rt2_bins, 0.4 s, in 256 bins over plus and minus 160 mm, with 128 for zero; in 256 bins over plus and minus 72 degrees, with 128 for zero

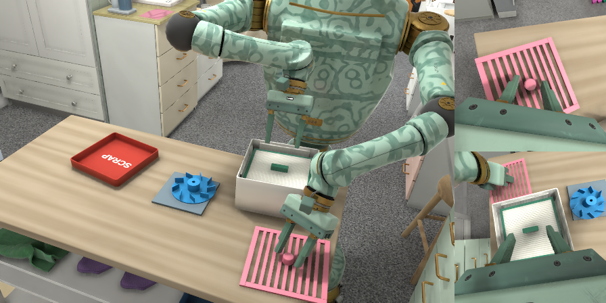R 398 -30 155, 51 3 -86, 7 -100 1, 64. L 643 53 27, 47 -24 -85, -46 -89 0, 44. Base. Camera 1261 97 693, -79 -25 -56, -32 95 3

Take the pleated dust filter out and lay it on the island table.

0 133 129 117 128 128 128 107 128 129 142 128 128 128 153 128 128 128
